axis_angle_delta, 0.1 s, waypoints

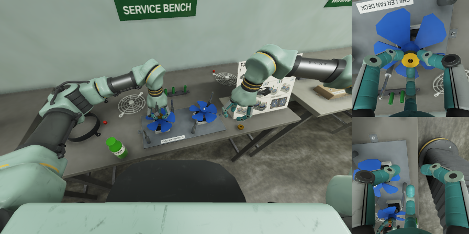R 442 -260 175, 0 0 -100, -94 35 0, 43, tips 0 -29 146, 26 15 146, -26 15 146. L 483 83 115, -1 0 -100, -58 81 0, 27, tips 0 22 146, 18 -11 146, -19 -10 146. Base. Head 0 52. Camera 103 -1 586, 62 0 -79, 0 -100 0

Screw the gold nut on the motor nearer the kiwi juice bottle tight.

right position: 0.0 0.0 0.0; rotation: -0.98 -0.19 -0.01 0.1; thumb: 0.0 -0.1 0.0; index: 0.0 0.0 0.0; middle: 0.0 0.0 0.1
left position: 0.0 0.0 0.1; rotation: -0.01 0.00 -1.00 48.2; gripper: 1.2; thumb: 0.0 -0.8 -0.3; index: -1.1 0.7 -0.5; middle: 1.1 0.6 -0.5
base: 0.0 0.0 0.1
head: 0.5 -0.1
